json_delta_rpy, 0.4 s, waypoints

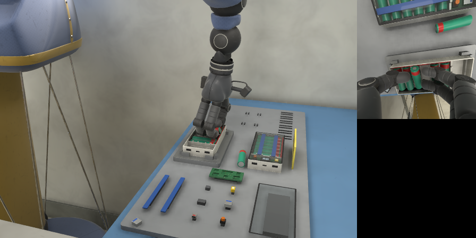R 666 -132 43, -9 8 -99, -33 -94 -5, 23, tips 0 -25 159, 15 19 160, -15 21 159. Base. Camera 739 -1048 433, -17 92 -36, 98 18 0

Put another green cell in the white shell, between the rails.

{"arm": {"position": {"x": -0.2, "y": -0.4, "z": 10.9}, "grip": 0.14, "thumb": {"thumb_x": 0.0, "thumb_y": 0.8, "thumb_z": 1.1}, "index": {"index_x": 0.0, "index_y": 3.0, "index_z": 0.0}, "middle": {"middle_x": 0.0, "middle_y": -0.4, "middle_z": 0.1}}}
